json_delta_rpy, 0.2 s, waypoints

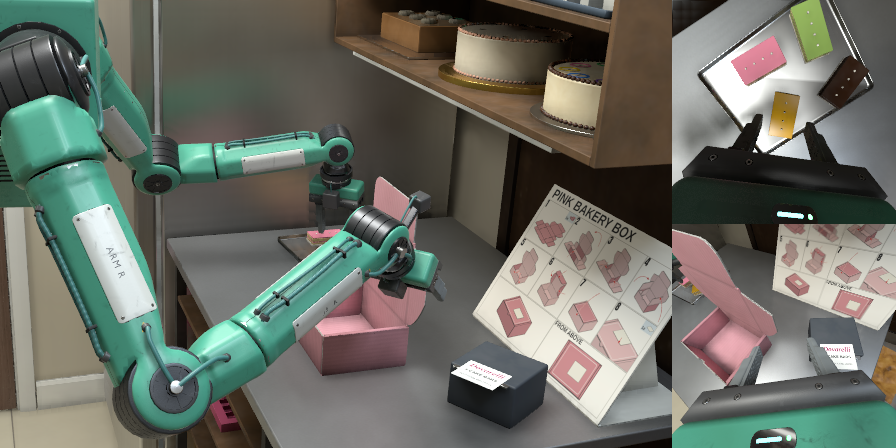R 628 -142 201, 53 56 -64, 74 -67 2, 66. L 639 458 74, 11 19 -98, 85 -53 -1, 62. Base. Camera 175 -1440 794, 22 91 -34, 97 -22 5

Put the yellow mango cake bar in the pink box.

{"right": {"position": {"x": 0.0, "y": -1.0, "z": 0.7}, "rotation": {"roll": -0.1, "pitch": 0.0, "yaw": -0.1}}, "left": {"position": {"x": 0.0, "y": 0.0, "z": -30.0}, "rotation": {"roll": -0.1, "pitch": 0.1, "yaw": -0.4}, "grip": 0.53}, "base": {"forward": -0.1, "left": -0.3, "turn_left": 0.0}}
